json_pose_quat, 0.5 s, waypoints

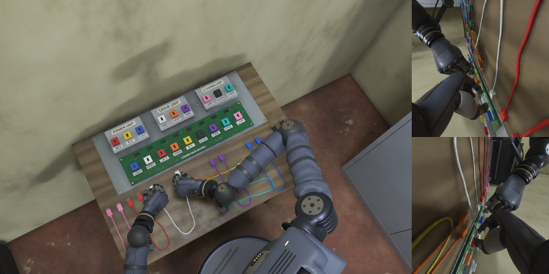R 511 -124 46, 75 -35 -57, 43 90 0, 4, tips 15 33 124, 16 59 126, 6 45 63, -10 43 56, -22 42 51. L 559 -24 41, 75 -35 -56, 42 91 0, 13, tips 15 -27 124, 15 -66 126, 6 -43 74, -10 -40 66, -22 -39 60. Base. Camera 230 141 1489, 19 -29 -94, -79 -61 3
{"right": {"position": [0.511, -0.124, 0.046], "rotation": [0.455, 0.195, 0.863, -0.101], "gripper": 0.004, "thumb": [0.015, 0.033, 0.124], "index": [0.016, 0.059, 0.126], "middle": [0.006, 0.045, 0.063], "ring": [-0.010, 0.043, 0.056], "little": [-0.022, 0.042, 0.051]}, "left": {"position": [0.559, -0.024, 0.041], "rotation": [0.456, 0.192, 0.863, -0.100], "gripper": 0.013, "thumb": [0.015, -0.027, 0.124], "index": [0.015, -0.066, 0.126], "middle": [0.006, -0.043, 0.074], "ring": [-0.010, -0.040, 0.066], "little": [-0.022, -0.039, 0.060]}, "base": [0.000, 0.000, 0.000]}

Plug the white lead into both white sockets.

{"right": {"position": [0.510, -0.127, 0.047], "rotation": [0.455, 0.191, 0.864, -0.099], "gripper": 0.000, "thumb": [0.017, 0.050, 0.119], "index": [0.019, 0.042, 0.119], "little": [-0.021, 0.041, 0.052]}, "left": {"position": [0.557, -0.028, 0.035], "rotation": [0.455, 0.191, 0.864, -0.102], "index": [0.015, -0.066, 0.125], "little": [-0.021, -0.039, 0.059]}, "base": [0.000, 0.000, 0.001]}
